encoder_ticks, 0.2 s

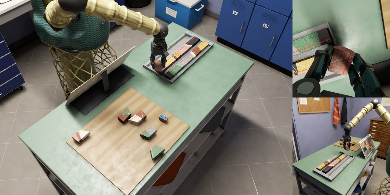R joints 135 23 40 115 -56 -53 106, 648 -70 115, -1 -1 -100, -70 -72 1, 47. Torso joints 610. Base. Camera 1223 -1081 1210, -35 54 -77, 84 54 0
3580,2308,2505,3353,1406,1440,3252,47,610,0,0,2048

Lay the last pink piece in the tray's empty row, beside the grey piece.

3609,2248,2486,3371,1452,1496,3484,39,610,0,0,2048
